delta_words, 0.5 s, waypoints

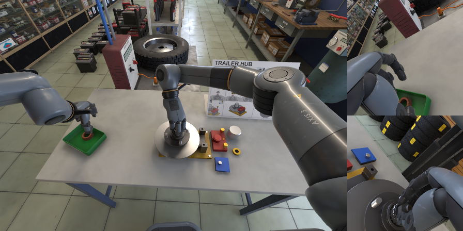R 19 494 367, -1 100 -1, 26 -1 -97, 15, tips 16 35 123, 25 64 124, 6 69 125, -13 40 63. L -320 443 350, 0 100 1, 29 1 -96, 29, tips 18 -16 108, 27 -78 109, 6 -44 75, -13 -40 66. Head -2 49. Camera 1480, 0 75 66, 100 0 0

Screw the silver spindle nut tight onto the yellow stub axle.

R left 1 near 2 cw 13 close 14t511549465i498473487m500470484r500501495 L near 1 open 1t500501500i500500500m500500500r500500500 E500500
